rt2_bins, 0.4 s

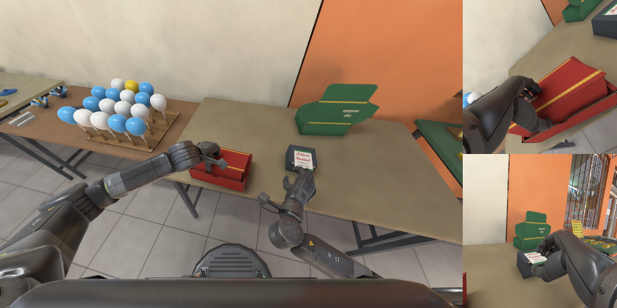R 372 -221 147, 81 -9 -58, 36 -70 62, 29, tips 15 25 124, 21 69 125, 4 69 125, -12 69 122, -28 71 109. L 449 74 120, 10 -4 -99, -95 30 -11, 66, tips 15 -9 124, 21 -88 125, 4 -91 125, -12 -84 122, -27 -86 109. Base. Head 0 50. Camera 77 -1 633, 63 0 -78, 0 -100 0

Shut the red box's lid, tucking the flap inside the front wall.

0 133 104 126 78 150 144 184 128 131 128 128 126 127 128 127 127 128 127 128 128 128 128 123 129 110 131 138 128 96 128 130 128 128 128 128 128 128 128 128 129 128 128 129 128 128 128 128 128 128
